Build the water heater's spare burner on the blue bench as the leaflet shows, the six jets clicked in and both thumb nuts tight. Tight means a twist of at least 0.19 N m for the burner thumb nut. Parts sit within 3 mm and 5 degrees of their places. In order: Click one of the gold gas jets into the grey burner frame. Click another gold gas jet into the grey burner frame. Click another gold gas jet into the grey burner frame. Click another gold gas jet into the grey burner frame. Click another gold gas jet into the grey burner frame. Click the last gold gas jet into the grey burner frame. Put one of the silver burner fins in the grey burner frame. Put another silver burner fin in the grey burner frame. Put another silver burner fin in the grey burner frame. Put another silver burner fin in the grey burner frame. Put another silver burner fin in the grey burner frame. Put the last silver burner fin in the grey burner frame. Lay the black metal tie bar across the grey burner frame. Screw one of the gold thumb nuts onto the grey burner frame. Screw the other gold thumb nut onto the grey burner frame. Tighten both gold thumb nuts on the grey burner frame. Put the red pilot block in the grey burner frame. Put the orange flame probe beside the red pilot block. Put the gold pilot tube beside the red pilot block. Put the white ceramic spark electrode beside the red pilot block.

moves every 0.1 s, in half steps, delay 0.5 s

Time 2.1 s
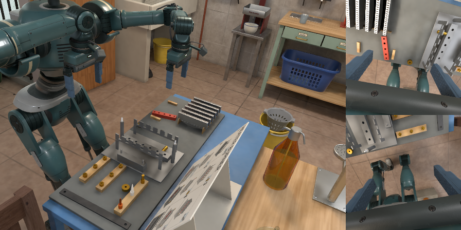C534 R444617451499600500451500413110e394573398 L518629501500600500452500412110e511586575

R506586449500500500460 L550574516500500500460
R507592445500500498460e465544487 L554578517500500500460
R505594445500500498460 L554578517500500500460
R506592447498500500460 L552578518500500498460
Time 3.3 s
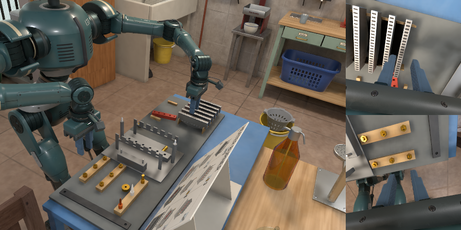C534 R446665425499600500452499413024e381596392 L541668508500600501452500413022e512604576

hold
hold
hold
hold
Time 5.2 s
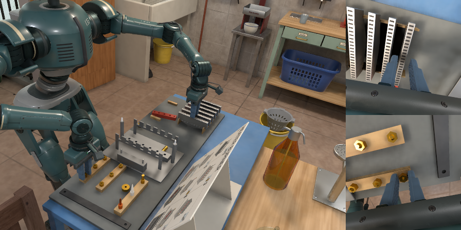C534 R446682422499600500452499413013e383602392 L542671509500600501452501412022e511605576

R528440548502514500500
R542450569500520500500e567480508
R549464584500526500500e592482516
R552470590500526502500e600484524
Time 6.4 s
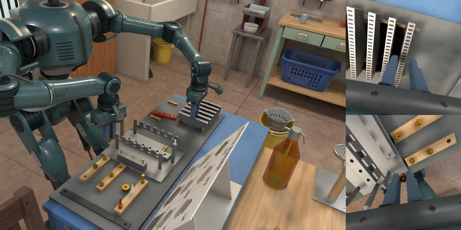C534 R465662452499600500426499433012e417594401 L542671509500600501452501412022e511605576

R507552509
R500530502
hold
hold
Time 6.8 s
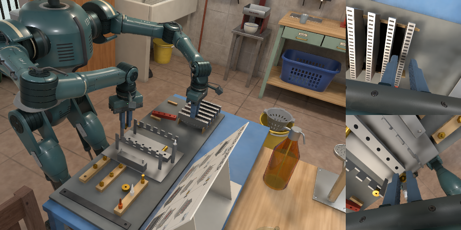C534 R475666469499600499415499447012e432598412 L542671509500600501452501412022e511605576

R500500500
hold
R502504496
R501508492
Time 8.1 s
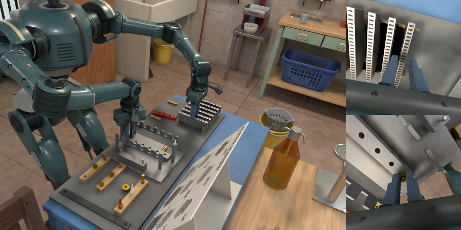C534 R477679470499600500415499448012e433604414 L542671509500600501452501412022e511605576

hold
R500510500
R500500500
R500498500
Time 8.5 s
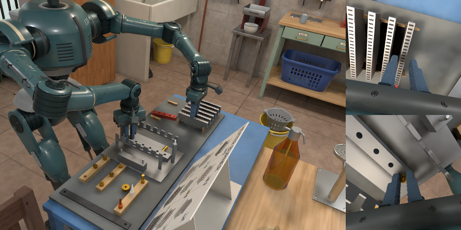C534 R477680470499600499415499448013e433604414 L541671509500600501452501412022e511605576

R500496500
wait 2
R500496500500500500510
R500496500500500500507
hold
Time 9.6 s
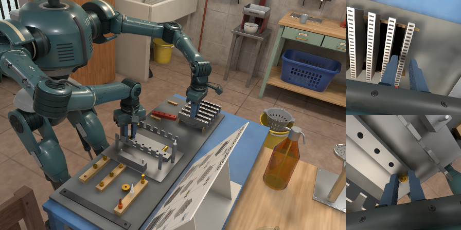C534 R477679470499600499415499448019e433604414 L542671509500600501452501412022e511605576

R484426473500504500503
R474442458500516500500
R465468443500528500500
R456496428500534500500e432486456
R449512416500534500500e420496455
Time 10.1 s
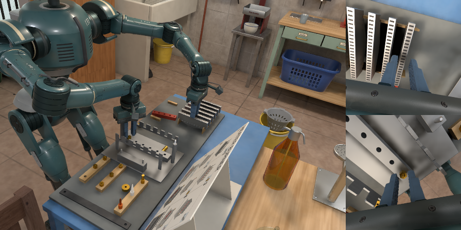C534 R476672469499600500415499448019e432599412 L542671509500600501452501412022e511605576

R444522412500534502500
R444528412500536502500
R447536416498536500500
R456542428498530500500
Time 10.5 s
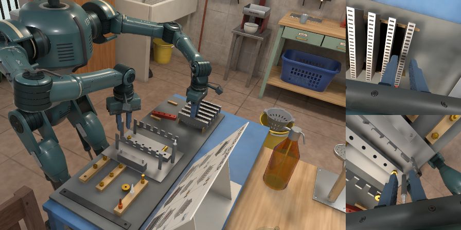C534 R470662459500600500408500461022e419594403 L542671509500600501452500412022e511606576

R470546452500518500500
R486542479
R496528494
R500510498
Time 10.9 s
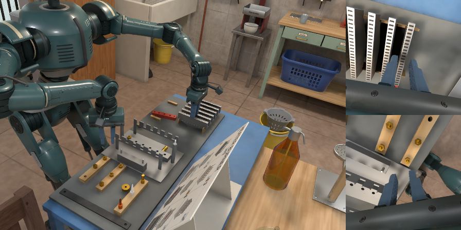C534 R457667441499600500401499487022e399597394 L542671509500600501452501412022e511606576

hold
hold
hold
hold
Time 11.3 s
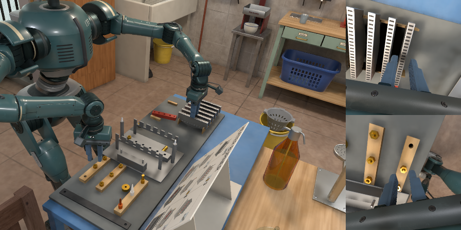C534 R452676432500600500400500498022e392601393 L542671509500600501452501412022e511606576

R500512500
R500524500498500502500
R500528500
R500524502500500500500
R500514500
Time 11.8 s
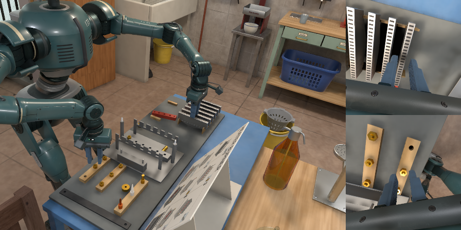C534 R452677432500600500400500498022e393601393 L542671509500600501452501412022e511606576

hold
hold
R500500500500500500477
hold
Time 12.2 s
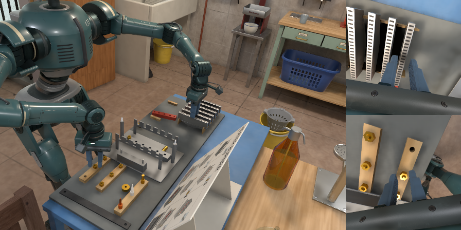C534 R452682432499600499400499498022e394603393 L542671509500600501452501412022e511606576

hold
hold
R500498500
R500482500e500486500
R500460502e496478498
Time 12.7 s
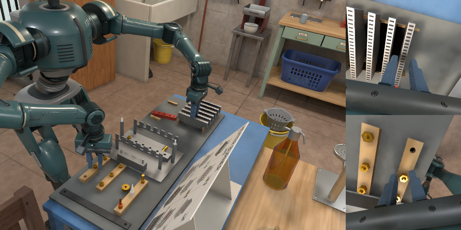C534 R452682432499600499400499498015e394603393 L542671509500600501452501412022e511606576

R507436509e500470498
R516424519500502500500
R531428533500514500500
R542446549500524502500
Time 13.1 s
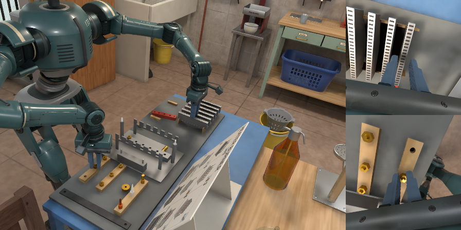C534 R452682432499600499400499498012e394602393 L542671509500600501452501412022e511606576

R555464561500530502500
R564478571500534500500
R569484576502534498500e594488546
R569490576502534498500
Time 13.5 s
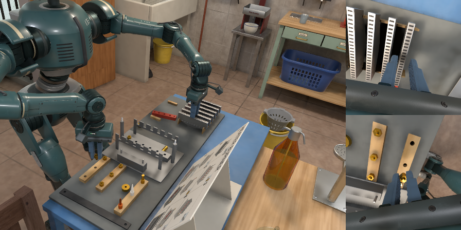C534 R454668435500600499400500500012e397596394 L542671509500600501452501412022e511605576

R562504571500534498500
R553520562500534500500
R542544547502522500500
R531562533502510498500
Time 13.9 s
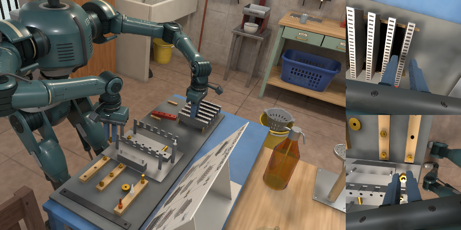C534 R467660449498600499403499523012e416593401 L542671509500600501452501412022e511606576

R518562519
R507550507
R502528502
hold
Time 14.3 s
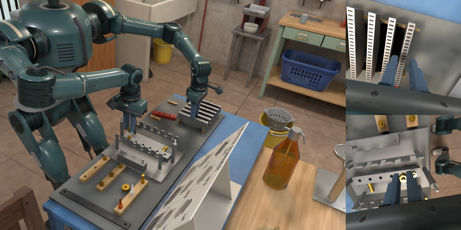C534 R480663463498600499411499547012e431596412 L542671509500600501452501412022e511606576

hold
hold
R498502500
R498508500
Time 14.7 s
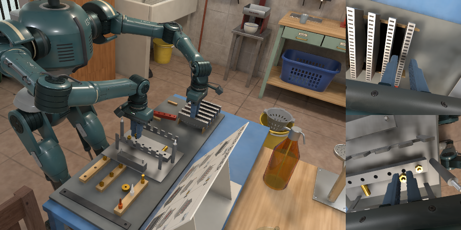C534 R484675466499600499413500549012e434602415 L542671509500600501452501412022e511606576

R500512498
R502512500
R500514500
R500520500
R500522500
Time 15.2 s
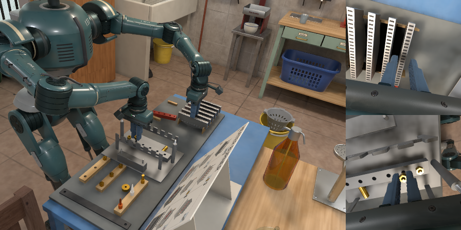C534 R483676466499600499413500548012e434602415 L542671509500600501452501412022e511606576

R500524500
R500526500
hold
hold
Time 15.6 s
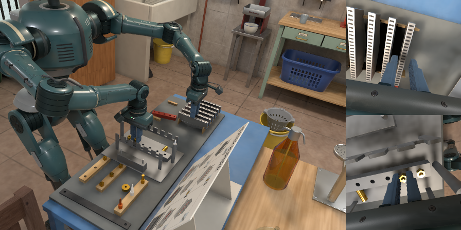C534 R483679466499600499413500548012e434604415 L542671509500600501452501412022e511606576

R500510498
R500500498
R500498498
R500496500
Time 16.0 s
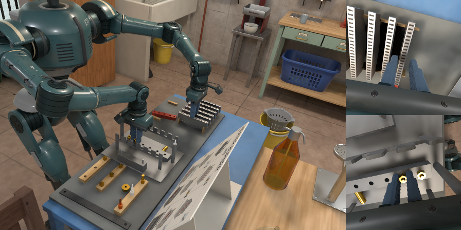C534 R483680466499600499413500549013e435605415 L541671509500600501452501412022e511606576

hold
hold
R500496500500500500510
R500496498500500500507
hold
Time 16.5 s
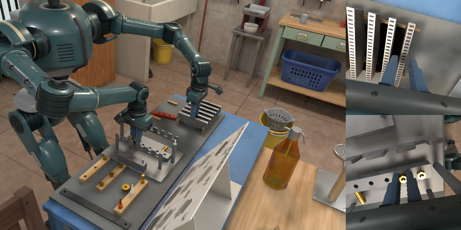C534 R483680466499600499413500548012e434605415 L542671509500600501452501412022e511606576

R500500500
R500498502
R500482500500498500500
R498460498500496500500
R491440493500494500500
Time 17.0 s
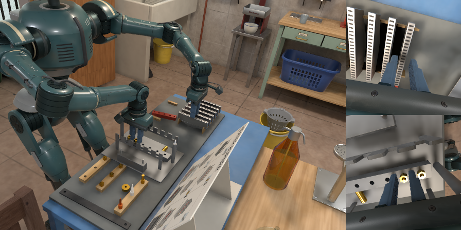C534 R483679466499600499413500549019e434604415 L542671509500600501452501412022e511606576

R483430483500488500503
R472440472500482500500
R461460463498476500500
R452484454500470500500e449480462
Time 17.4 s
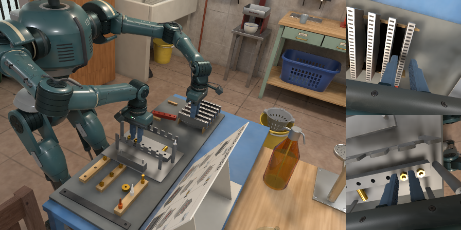C534 R483675466499600500412500547019e434602414 L542671509500600501452501412022e511606576

R443500445500466502500e438490459
R435514439500466502500 Le500496500
R435526439500468500500
R445544448500472500500
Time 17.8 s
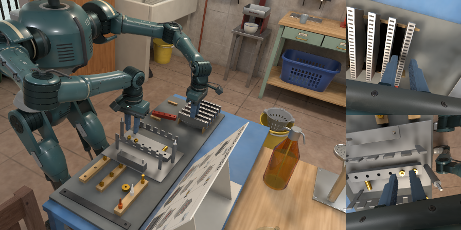C534 R477662461500600499406500535022e427595408 L542671509500600501452500412022e511606576

R461556461498476502500
R478552480498484502500
R491544493
R498526496500498500500
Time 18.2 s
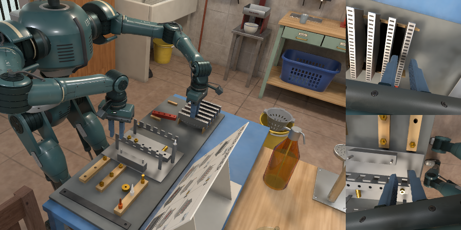C534 R464664448500600500401500511022e411594399 L542671509500600501452500412022e511605576

hold
R500500500
hold
hold
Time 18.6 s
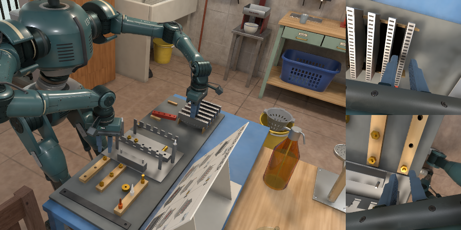C534 R458676443499600499400499498022e405600396 L542671509500600501452501412022e511605576

hold
R500512500
R500524500
R500528500
R500524500
R500514500
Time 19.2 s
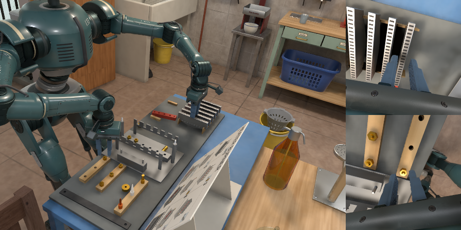C534 R458677443499600499400499498022e405600396 L542671509500600501452501412022e511605576

hold
hold
R500500500500500500477
hold
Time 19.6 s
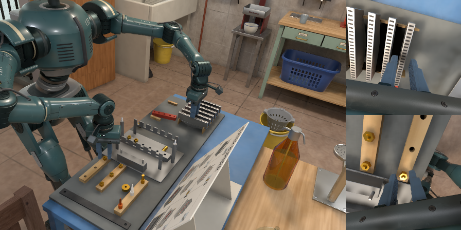C534 R458682443499600499400499498022e406603397 L542671509500600501452501412022e511605576

hold
hold
R500496500
R500478500
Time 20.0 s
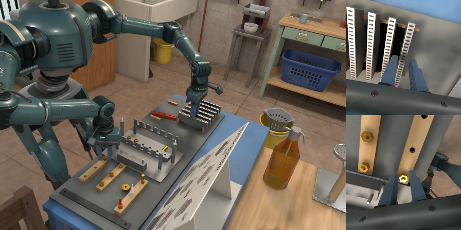C534 R458682443499600499400499498018e406603397 L542671509500600501452501412022e511605576

R502456502500498500500
R509430507500496500500
R519414512500492500500
R534422521500484500500
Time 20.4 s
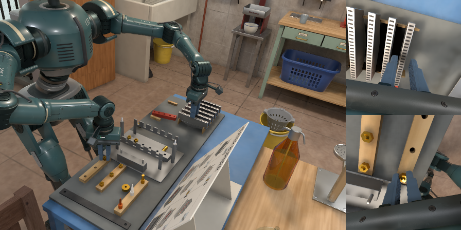C534 R458682443499600499400499498012e406603397 L542671509500600501452501412022e511605576

R547444530500478502500
R561468537500470502500
R574486544500464500500e574486542
R583504551500462498500e581498551
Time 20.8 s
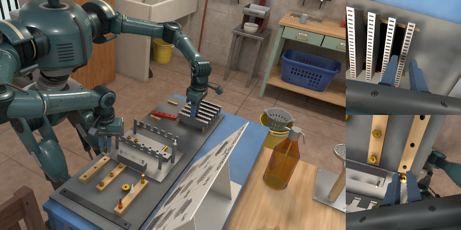C534 R460668444500600499400500495012e406597397 L542671509500600501452501412022e511605576

R585520553500464498500
R572542544500470500500
R555558533500476500500
R532562521502484498500
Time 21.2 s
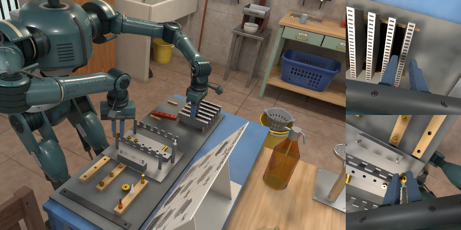C534 R473660452499600499404498473012e420593403 L542671509500600501452501412022e511606576

R515554509502492498500
R504532500500498498500
hold
hold
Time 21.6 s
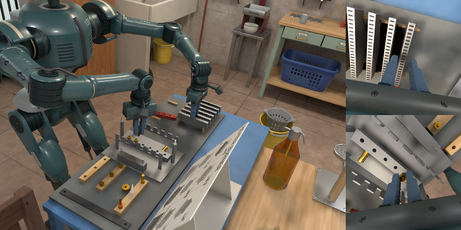C534 R489668461498600499413498452012e435598415 L542671509500600501452501412022e511605576

R498500500
hold
R498504500
R498506500
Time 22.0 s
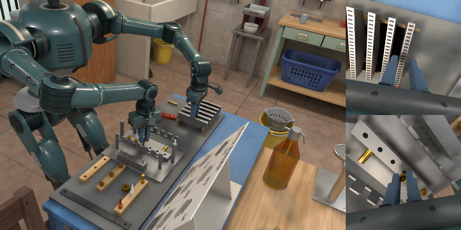C534 R491675462499600499414499448012e436602417 L542671509500600501452501412022e511605576

R500510500
R500512500
R500516500
R500518500
R500520500
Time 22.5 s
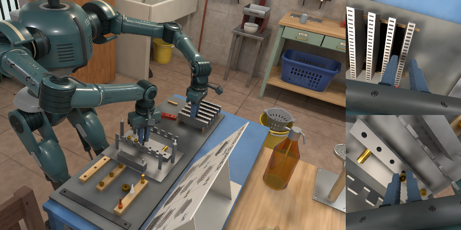C534 R490676463499600499414499448012e436602416 L542671509500600501452501412022e511605576

R500524500
hold
hold
hold
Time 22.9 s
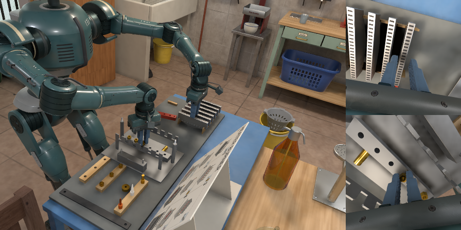C534 R490679462499600499414499448012e436604417 L542671509500600501452501412022e511605576

hold
R500510500
R500500500
R500498500
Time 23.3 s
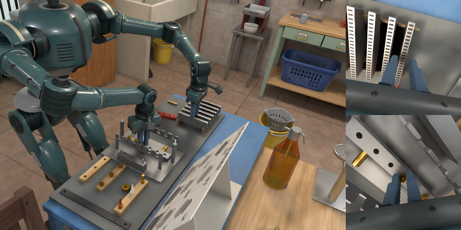C534 R490680462499600499414499448012e436605417 L541671509500600501452501412022e511605576

R500496500
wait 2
R500496500500500500510
R500496500500500500507
hold
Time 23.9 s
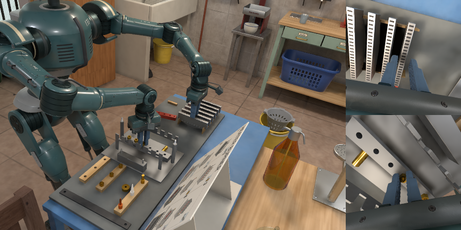C534 R490680462499600499414499448012e436604417 L542671509500600501452501412022e511605576

hold
R498490500
R498470500
R495446492
R490426481
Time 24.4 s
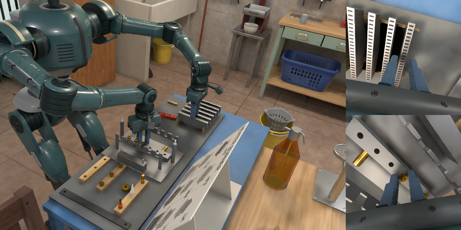C534 R491679462499600499414499448019e436604417 L542671509500600501452501412022e511605576

R479428462500506502503
R467450439500520502500
R457478423500528500500e433480448
R452502414500528500500e427494448
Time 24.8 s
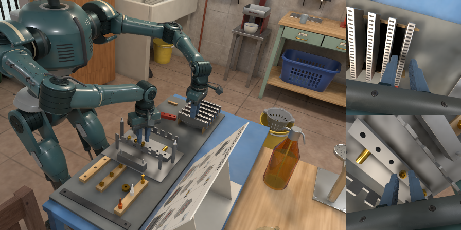C534 R490672462500600499414499448019e435601416 L542671509500600501452501412022e511605576

R448516410500528500500e421502451
R448520412500528500500
R450522410500528502500
R450522410500526502500
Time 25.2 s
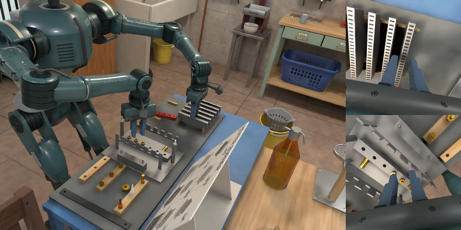C534 R483661450499600499409499459022e425594407 L542671509500600501452501412022e511606576

R451526416498524500500
R453534420498526500500
R467540441500520500500
R483542467
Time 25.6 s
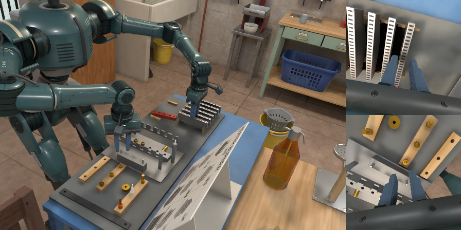C534 R472665431499600500402499480022e408596397 L542671509500600501452501412022e511605576

R495532488
R498516496
hold
hold
